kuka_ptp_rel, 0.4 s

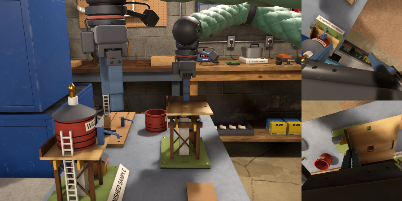R joints -14 110 16 124 107 -80 57, 575 -477 193, 0 2 -100, 33 94 2, 5. L joints 106 7 -90 69 104 -97 63, 858 -161 298, 0 0 -100, 0 100 0, 110. Torso joints 545. Base. Camera 922 327 416, -26 -93 -26, -96 28 -2

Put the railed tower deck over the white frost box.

R: PTP_REL {A1 1.97, A2 -2.21, A3 -1.72, A4 -0.23, A5 -1.55, A6 -1.54, A7 -1.05}
R: GRIP(0.1)
